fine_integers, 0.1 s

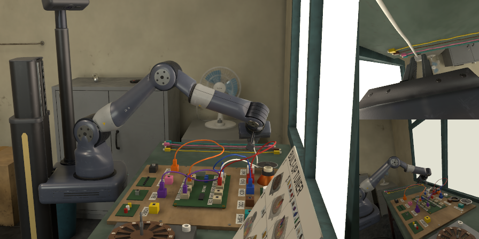R 662 -21 856, 10 79 -61, -100 8 -5, 15. Base. Camera 334 -1703 1317, 3 98 -22, 100 -4 -2
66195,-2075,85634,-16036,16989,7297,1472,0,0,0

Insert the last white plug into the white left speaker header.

66036,-2193,91556,-17755,15789,4891,0,-2,-2,-1
